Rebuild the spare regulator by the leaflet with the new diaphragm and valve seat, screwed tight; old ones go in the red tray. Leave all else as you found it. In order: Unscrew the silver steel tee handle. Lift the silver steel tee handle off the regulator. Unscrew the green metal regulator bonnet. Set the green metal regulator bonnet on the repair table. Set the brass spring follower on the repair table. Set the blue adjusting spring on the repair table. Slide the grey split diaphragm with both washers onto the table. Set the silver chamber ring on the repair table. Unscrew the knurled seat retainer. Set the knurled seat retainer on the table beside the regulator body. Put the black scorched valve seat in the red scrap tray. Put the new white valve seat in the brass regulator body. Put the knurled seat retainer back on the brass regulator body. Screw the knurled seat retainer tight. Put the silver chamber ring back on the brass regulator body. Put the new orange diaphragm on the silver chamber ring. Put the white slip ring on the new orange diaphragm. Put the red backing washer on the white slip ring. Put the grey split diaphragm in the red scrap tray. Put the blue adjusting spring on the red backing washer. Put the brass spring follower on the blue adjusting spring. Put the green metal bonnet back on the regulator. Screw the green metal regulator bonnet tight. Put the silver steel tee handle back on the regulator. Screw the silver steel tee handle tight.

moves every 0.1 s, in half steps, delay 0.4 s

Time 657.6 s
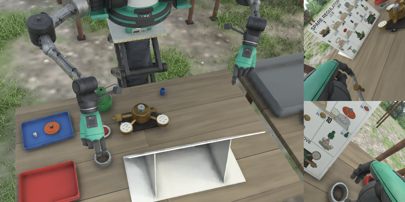C550 R464716386501600499515499401040t515520624i524575626m506574626r490541566l479540559e403665475 L597711464500600500531500595043t515492625i515415625m506455563r490457556l478458551e621676568

R576502574502592502500t500501500i500501500m500501500e612490456
R580500576502592502500r500500501e625484464
R582502579502592502500t500500501i500501500e631468477
R576500576502588502500e622458492
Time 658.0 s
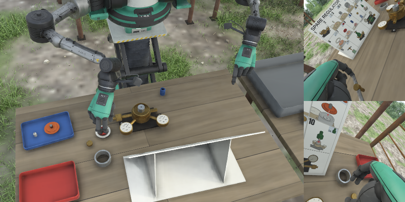C550 R473715404501600500453500412032t515523624i523570625m506570625r490541565l478539559e413663469 L597710464500600500531500595043t515492625i515415625m506455563r490457556l478458551e621676568

R567502566502578502500e611462502
R548502547502556500500e580472506
R528506528502534500500e546486507
R512506512502518500500e521494505
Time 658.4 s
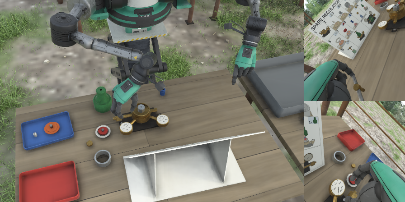C550 R489715420501600499408500460035t515522624i523572625m506572625r490540566l478540560e439657464 L597710464500600500531500595043t515492625i515415625m506455563r490457556l478458551e621676568

R503502505
hold
hold
R500516500e502496502
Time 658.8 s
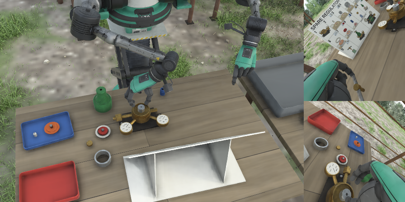C550 R498716429500600500400500496035t515522625i524572625m506572625r490540566l478540560e450653466 L597710464500600500531500595043t515492625i515415625m506455563r490457556l478458551e621676568

R500532502e508494503
R499536504e510494503
R500532502e510494503
R500520502e508498501
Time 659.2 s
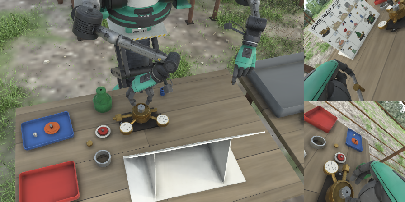C550 R499716429500600500400500497035t515522625i524572625m506572625r490540566l478540560e451653466 L597711464500600500531500595043t515492625i515415625m506455563r490457556l478458551e621676568

Re502500500
R500498500
hold
Rt500504499i500497500m500498500
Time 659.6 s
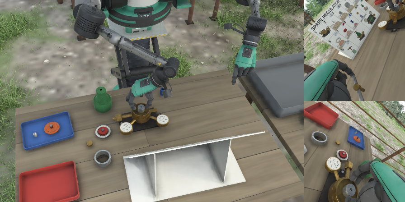C550 R499724429500600500400500497035t515522625i524572625m506572625r490540566l478540560e453652466 L597711464500600500531500595043t515492625i515415625m506455563r490457556l478458551e621676568

Rt500506500i500495500m500496500
Ri500495500m500496500
Rt500501500i500495500m500496500
Rt500499500i500495500m500496500
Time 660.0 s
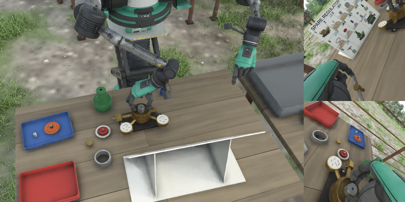C550 R499724429500600500400500497035t515522625i524572625m506572625r490540566l478540560e453652466 L597710464500600500531500595043t515492625i515415625m506455563r490457556l478458551e621676568

Ri500495500m500496500
Ri500495500m500496500
Ri500500499m500496501
Rm500496500
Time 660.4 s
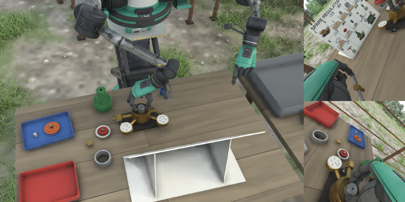C550 R499724429500600500400500497026t515525625i524565625m506567625r490540566l478540560e453652466 L597711464500600500531500595043t515492625i515415625m506455563r490457556l478458551e621676568

Ri500501500m500495500
Rt501509498i499497499m500497498
Rt502520495i499491498m500492496r500500497l501500498
Rt503530490i498486496m499487493
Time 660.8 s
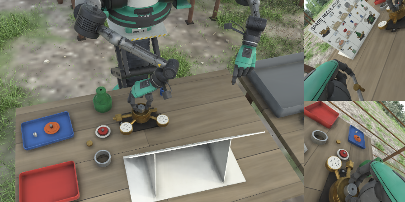C550 R499724429500600500400500497024t515524625i524563625m506562626r490540566l478540560e453652466 L597710464500600500531500595043t515492625i515415625m506455563r490457556l478458551e621676568

Rt502525492i498488497m499488495r500500497l501500497
Rt502525492i498488496m500487495r500500497
Rr500500497l500500498
Rr500500497l500500498
hold
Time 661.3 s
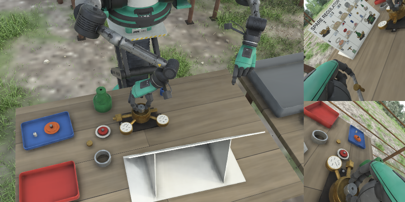C550 R499724429500600500400500497019t515527624i524562625m506561625r490540564l479540558e453652466 L597711464500600500531500595043t515492625i515415625m506455563r490457556l478458551e621676568

Rr500501497l500501498
hold
Rr500501498l500501498
hold
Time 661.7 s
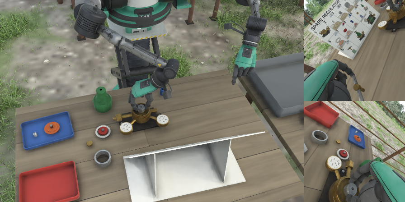C550 R499724429500600500400500497019t515527624i524562625m507560626r490540560l479540555e453652466 L597710464500600500531500595043t515492625i515415625m506455563r490457556l478458551e621676568

R500500498r500501498l500501498
hold
Rt502527490i498487495m498487493r499501499
Rt503530489i498486495m498485493r499502499
Rt503529489m499486493l500500499
R500500500500498500500t503525491i498489496m500488494
R498500500500494500500t503528490i497487496m500487494
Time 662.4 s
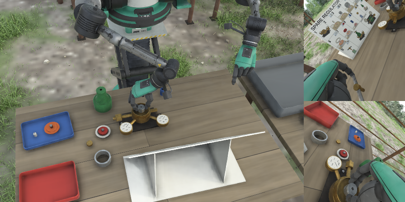C550 R499724429500600500400500497019t515527624i524562625m507560626r490542556l478542551e453652466 L597710464500600500531500595043t515492625i515415625m506455563r490457556l478458551e621676568

R498500498500490500500t503526491
R500500500500488500500t502525492i498488496m500488495
R500500500500486500500t502528490i498486495m500487494
R498500498500482498500t502531488i497484494m500485493
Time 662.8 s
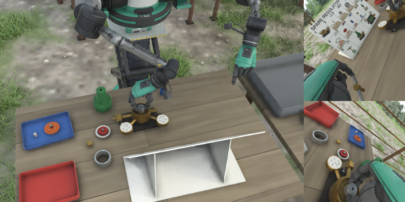C550 R499724429500600500400500496019t515527624i524562625m505560625r490543555l478542551e453652466 L597710464500600500531500595043t515492625i515415625m506455563r490457556l478458551e621676568

R498500498500480498500t502534486i497483493m500484492
R500500498500482500500
R500500498500482500500t500535485m500485492
R501500496498480500500t498534485i497482493
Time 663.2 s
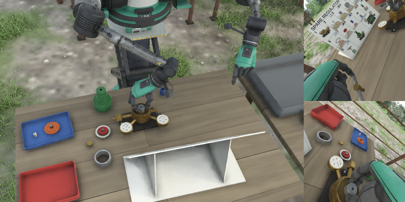C550 R499724429500600500401500486019t517527624i524562625m505560625r490543555l478542550e451651466 L597710464500600500531500595043t515492625i515415625m506455563r490457556l478458551e621676568

R501500496498480500500e492488501
R501500496498480500500
R501500496500480500500t495534486m499486493
R501498496500480498500
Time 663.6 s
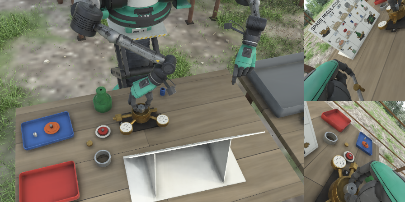C550 R499724430500600501404500473018t520528624i524563625m506559625r490543555l478542550e449650466 L597710464500600500531500595043t515492625i515415625m506455563r490457556l478458551e621676568

R501500496500478498500
R501500496500476500500
R500500498500476500500
R500500498498474498500t495534486e485486504
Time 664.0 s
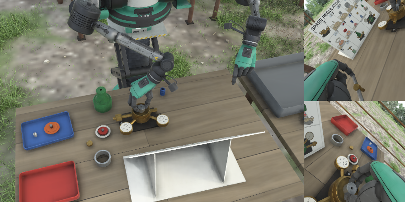C550 R498724429499600500408500460018t520528624i524563625m506559625r490543555l478542550e447648467 L597710464500600500531500595043t515492625i515415625m506455563r490457556l478458551e621676568

R500500498500470498500
R500500500500468500500
R500500502500474500500t501530489i498485495
Rt503533487i497484494m500483492
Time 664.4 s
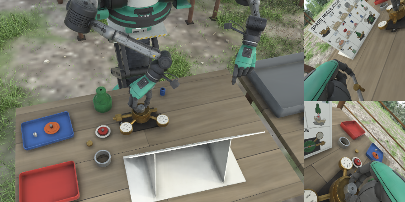C550 R499724429500600500416500445018t517528624i523563625m505559625r490543555l478542550e444646467 L597710464500600500531500595043t515492625i515415625m506455563r490457556l478458551e621676568

hold
Rt504533487
hold
R499500504500486500500
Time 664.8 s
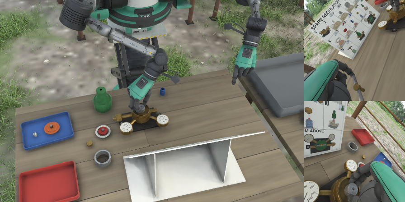C550 R499724429500600500429500430018t511528624i524561625m506561625r490543555l478542550e441645468 L597711464500600500531500595043t515492625i515415625m506455563r490457556l478458551e621676568

R499500504500464500500t505533486
R498500502502440500500
R498500502502414500500e427490514
R497500504500400498500t506534486
